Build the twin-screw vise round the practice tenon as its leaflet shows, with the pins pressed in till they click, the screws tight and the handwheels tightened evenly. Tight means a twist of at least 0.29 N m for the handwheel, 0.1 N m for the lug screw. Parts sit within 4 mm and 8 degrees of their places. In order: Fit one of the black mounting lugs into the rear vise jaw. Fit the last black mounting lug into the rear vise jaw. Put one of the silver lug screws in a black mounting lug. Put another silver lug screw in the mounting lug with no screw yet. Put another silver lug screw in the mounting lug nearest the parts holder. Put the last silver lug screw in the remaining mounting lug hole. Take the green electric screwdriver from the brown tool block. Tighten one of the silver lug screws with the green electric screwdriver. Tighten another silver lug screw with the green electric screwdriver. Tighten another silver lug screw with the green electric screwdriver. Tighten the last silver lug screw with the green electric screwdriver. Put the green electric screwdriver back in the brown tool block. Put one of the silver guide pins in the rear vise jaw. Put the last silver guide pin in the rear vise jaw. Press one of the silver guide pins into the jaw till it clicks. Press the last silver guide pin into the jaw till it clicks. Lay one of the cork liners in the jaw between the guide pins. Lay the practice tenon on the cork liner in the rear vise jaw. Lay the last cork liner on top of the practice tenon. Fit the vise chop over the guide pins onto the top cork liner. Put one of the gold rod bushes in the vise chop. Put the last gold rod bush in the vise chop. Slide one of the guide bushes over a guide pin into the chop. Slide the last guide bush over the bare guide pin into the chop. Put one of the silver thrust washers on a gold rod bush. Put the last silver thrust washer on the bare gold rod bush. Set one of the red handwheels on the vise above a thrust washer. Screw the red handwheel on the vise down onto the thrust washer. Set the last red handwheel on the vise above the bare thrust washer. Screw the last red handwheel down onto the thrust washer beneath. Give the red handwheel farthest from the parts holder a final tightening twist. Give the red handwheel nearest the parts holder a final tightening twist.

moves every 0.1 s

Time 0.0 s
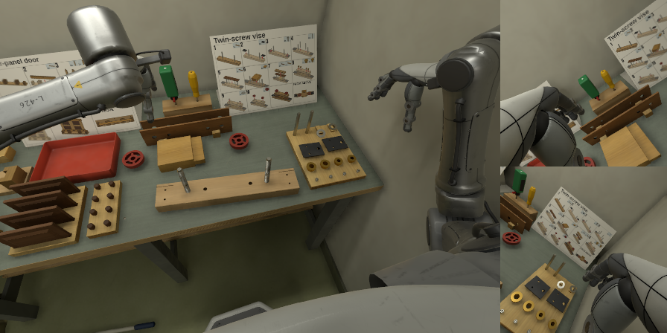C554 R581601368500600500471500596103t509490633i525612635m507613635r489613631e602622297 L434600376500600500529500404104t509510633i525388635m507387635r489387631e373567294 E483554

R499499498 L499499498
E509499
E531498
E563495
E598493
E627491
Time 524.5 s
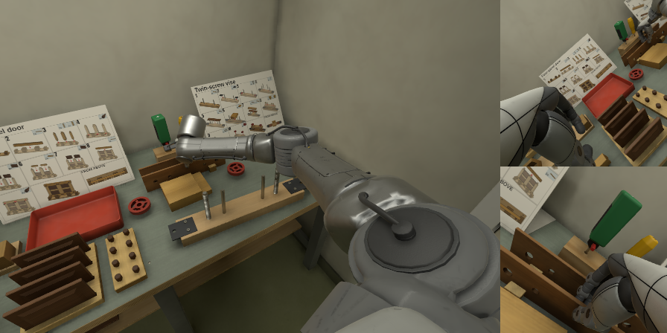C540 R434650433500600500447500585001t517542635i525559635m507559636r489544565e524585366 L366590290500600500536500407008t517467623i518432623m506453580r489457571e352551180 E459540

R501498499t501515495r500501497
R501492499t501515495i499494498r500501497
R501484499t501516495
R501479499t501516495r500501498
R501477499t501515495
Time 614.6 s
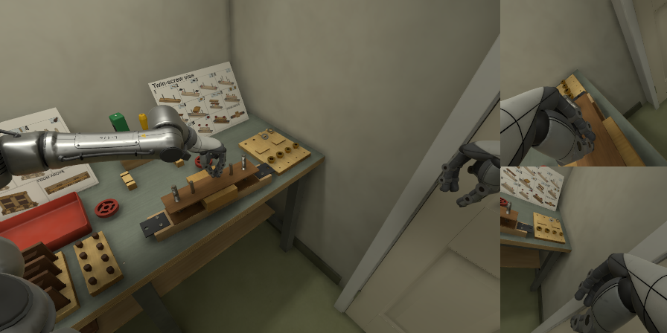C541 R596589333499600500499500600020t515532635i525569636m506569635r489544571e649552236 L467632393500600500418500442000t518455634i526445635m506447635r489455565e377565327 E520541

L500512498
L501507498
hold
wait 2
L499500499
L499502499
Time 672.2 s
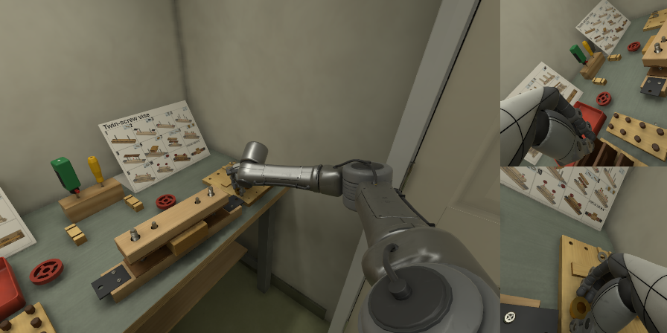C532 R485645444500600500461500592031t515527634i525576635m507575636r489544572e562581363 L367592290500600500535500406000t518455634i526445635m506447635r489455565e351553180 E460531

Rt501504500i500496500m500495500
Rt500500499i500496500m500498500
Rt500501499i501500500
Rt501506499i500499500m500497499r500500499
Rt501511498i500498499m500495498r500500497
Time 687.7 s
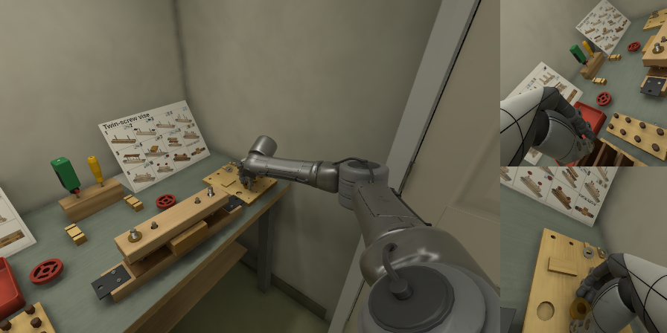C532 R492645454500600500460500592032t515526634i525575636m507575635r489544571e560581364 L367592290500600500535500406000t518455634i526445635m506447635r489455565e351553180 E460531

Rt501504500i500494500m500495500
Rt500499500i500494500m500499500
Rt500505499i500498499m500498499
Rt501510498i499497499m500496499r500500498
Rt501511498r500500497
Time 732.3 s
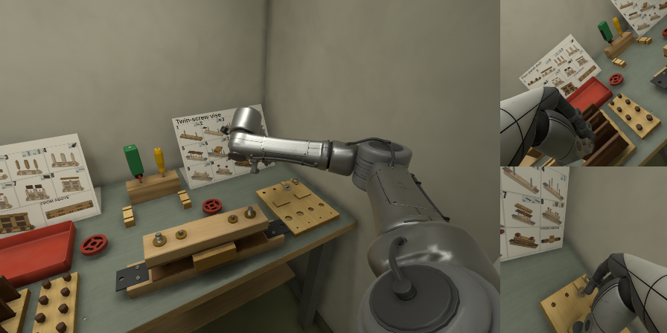C532 R507613433500600500563500578027t515520622i517580623m507547580r489543571e567569364 L367591290500600500535500406000t518455634i526445635m506447635r489455565e351552180 E460531

R523504514500519500500
R524504514500520499500e490502502
R524504515501520499500
R524504515501520500500
R524504514500519500500
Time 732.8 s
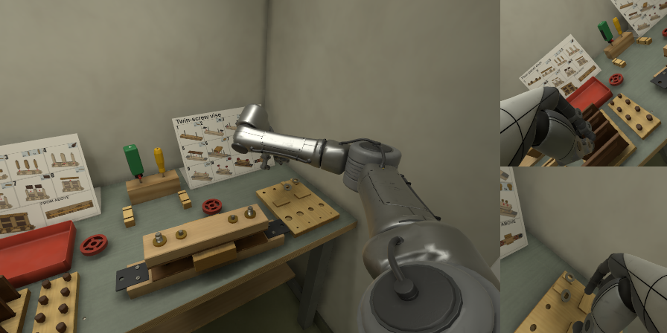C532 R519616442499600500586501552027t515520622i517580623m507547580r489543571e563570366 L367591290500600500535500406000t518455634i526445635m506447635r489455565e351552180 E460531

R524503514500519499500
R524504514500519499500
R523504515501520499500
R522506513501520500500
R520509511501519500500
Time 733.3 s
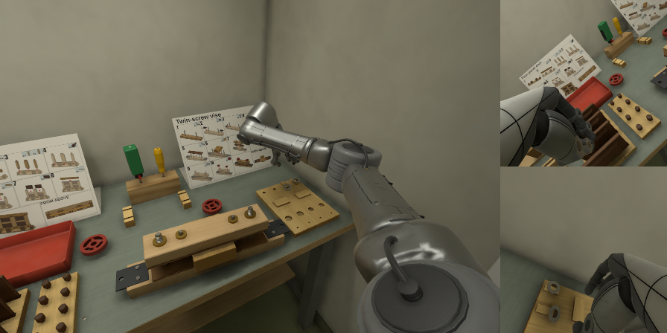C532 R531619449499600499598501519027t515520622i517580623m507547580r489543571e553572367 L367591290500600500535500406000t518455634i526445635m506447635r489455565e351552180 E460531

R516518509501513499500
R512526507501507499500
R507530503501503499500
R502529500
R499524498e491510499
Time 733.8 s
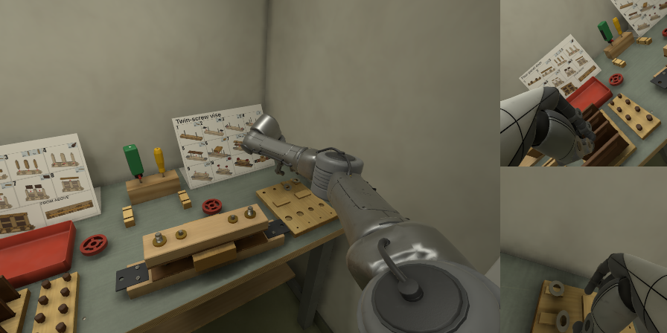C532 R535633452500600500600500509027t515520622i517580623m507547580r489543571e546578367 L367591290500600500535500406000t518455634i526445635m506447635r489455565e351552180 E460531

R500518498
R501509498
hold
hold
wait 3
R500498497
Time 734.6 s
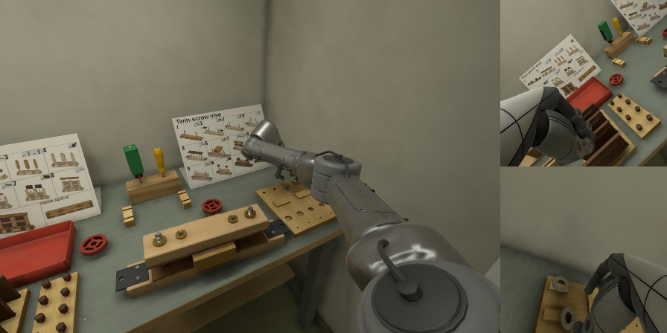C532 R535637452500600500600500509027t515520622i517580623m507547580r489543571e545579367 L367591290500600500535500406000t518455634i526445635m506447635r489455565e351552180 E460531

hold
hold
hold
R498507499500497500500
R497515499500495500500
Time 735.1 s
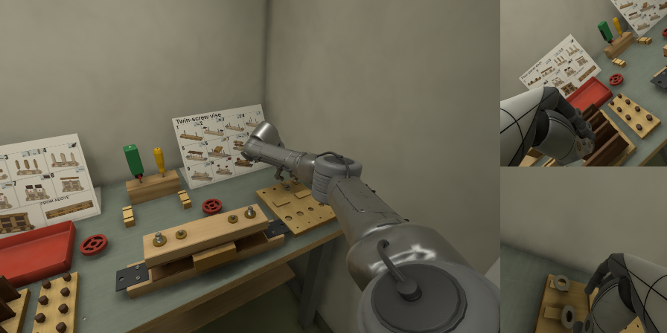C532 R534639452500600500599500512027t515520622i517580623m507547580r489543571e546580367 L367591290500600500535500406000t518455634i526445635m506447635r489455565e351552180 E460531

R498521499500495500500
R499520499500497500500
R500518498500498500500
R500514498
R500508498
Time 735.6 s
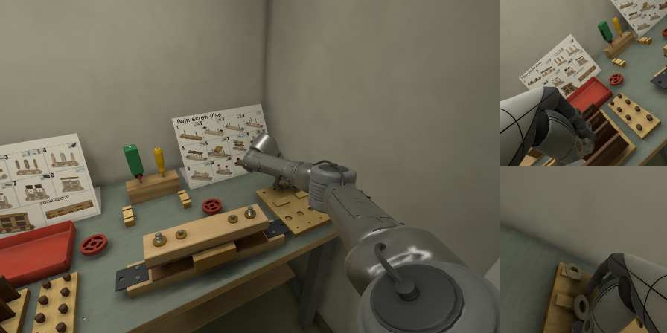C532 R534648452500600500599500516027t515520622i517580623m507547580r489543571e544585366 L367591290500600500535500406000t518455634i526445635m506447635r489455565e351552180 E460531

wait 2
R501498498
Rt500502500i500499500
Rt501505500i501495500
hold
Rt501505500i501495500
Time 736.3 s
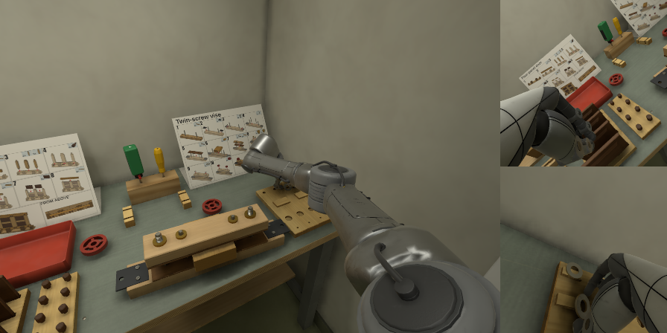C532 R534649452500600500599500516021t515524622i517577623m507547580r489543571e543585366 L367591290500600500535500406000t518455634i526445635m506447635r489455565e351552180 E460531

Rt501504500i500496500
Rt501504500i500496500
Rt501504500i500496500
R500500498t500502500i500498500
R500501498t500504499i501496498m500500497r500500497
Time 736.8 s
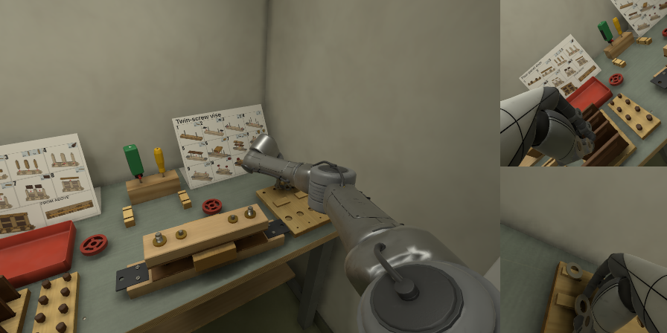C532 R534649452500600500599500516016t516527622i517573624m507547580r489543571e543585366 L367591290500600500535500406000t518455634i526445635m506447635r489455565e351552180 E460531

R500502498t500504499
R500502498t500506499i501495499m500500496r500500497
R500502499t500505499m500500497r500500497
Rt500505499m500500497r500500497
Rt500505499m500500497r500500497
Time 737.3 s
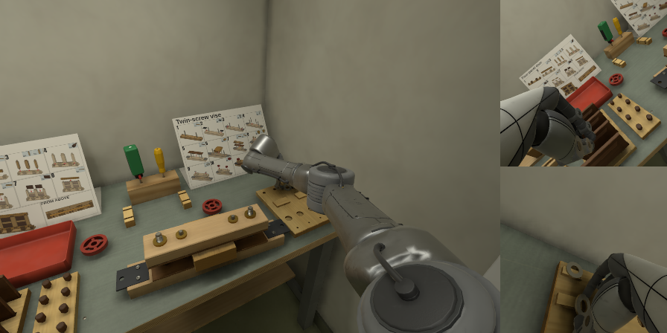C532 R534649452500600500599500516015t516528622i518573623m507547575r489543566e543585366 L367591290500600500535500406000t518455634i526445635m506447635r489455565e351552181 E460531

Rt500505499m500500497r500501497
hold
Rt500505499m500500497r500501498
hold
Rt500505499m500501498r500501498
hold
R500501498
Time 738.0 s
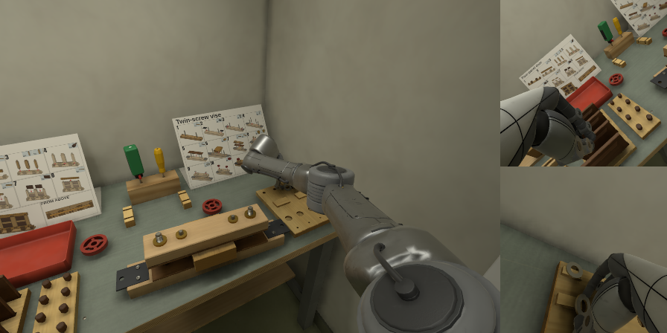C532 R534649452501600500599499516016t516528622i518573623m507548570r489545562e543585366 L367591290500600500535500406000t518455634i526445635m506447635r489455565e351553181 E460531

hold
hold
hold
R501496499
R501493499
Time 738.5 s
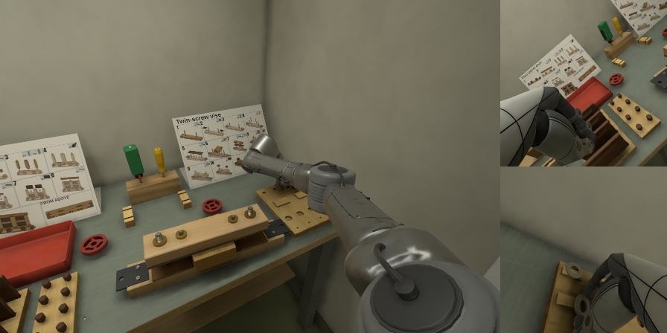C532 R534649452500600500599500516016t516528622i518573624m507548570r489545562e543585366 L367591290500600500535500406000t518455634i526445635m506447635r489455565e351552180 E460531

R501491499
R500490498
R500489498
R500489498t500505499i500495499
R500492498
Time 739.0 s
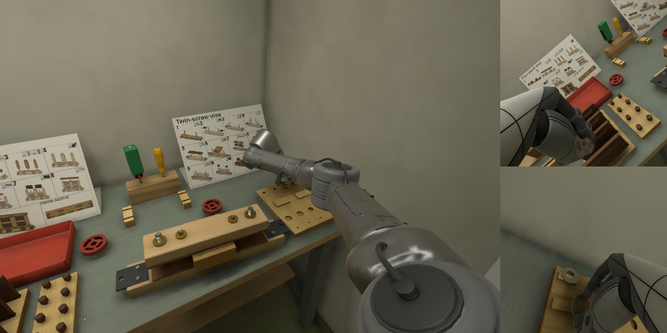C532 R534644452500600500599500516015t516529622i518571623m507548570r489545562e545583366 L367591290500600500535500406000t518455634i526445635m506447635r489455565e351552180 E460531

hold
hold
hold
R501492498
R501483498
R501473499
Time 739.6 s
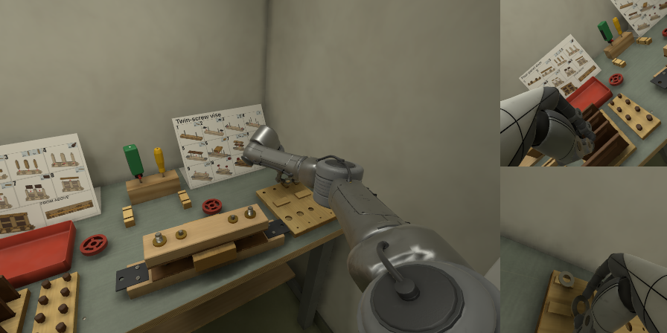C532 R534641452500600500599500516015t516528622i518571624m507548570r489545562e547582366 L367591290500600500535500406000t518455634i526445635m506447635r489455565e351552180 E460531

R500467498
R498459495
R497454492499499501500
R495461488498493500500e515482501
R492472484497486500500e521485499
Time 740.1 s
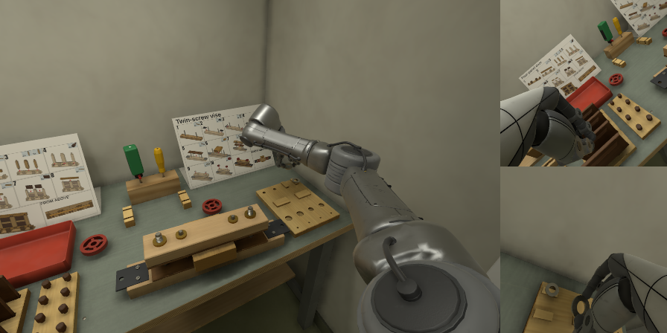C532 R532620449500600499598500522015t516528622i518571624m507548570r489545562e553574367 L367591290500600500535500406000t518455634i526445635m506447635r489455565e351552180 E460531

R490482480497482499500
R489486478497481499500
R488489476496481499500
R487490476496480500500
R486490476496480500500e518490495
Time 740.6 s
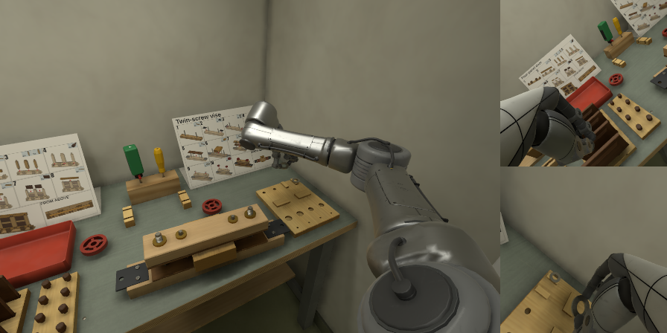C532 R526614438503600495585500553015t516528622i518571624m507548570r489545562e566570364 L367591290500600500535500406000t518455634i526445635m506447635r489455565e351552180 E460531

R486490475496480500500e516481497
R486489475496481499500e516481495
R487489475496480500500
R487490475496480500500
R486490475496480500500
